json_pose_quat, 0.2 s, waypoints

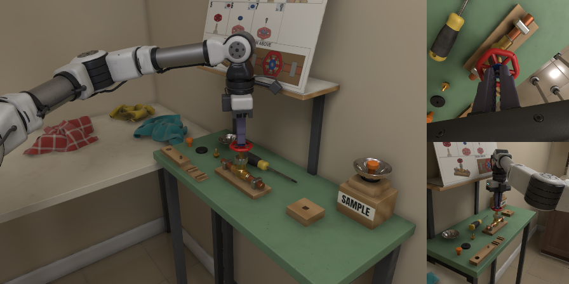R 774 -171 131, 0 -1 -100, -74 -67 0, 7. Camera 161 -648 485, 66 62 -42, 67 -74 -4
{"arm": {"position": [0.774, -0.171, 0.131], "rotation": [0.003, 0.915, -0.403, 0.002], "gripper": 0.007}}

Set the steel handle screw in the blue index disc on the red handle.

{"arm": {"position": [0.774, -0.172, 0.131], "rotation": [0.003, 0.908, -0.419, 0.001], "gripper": 0.021}}
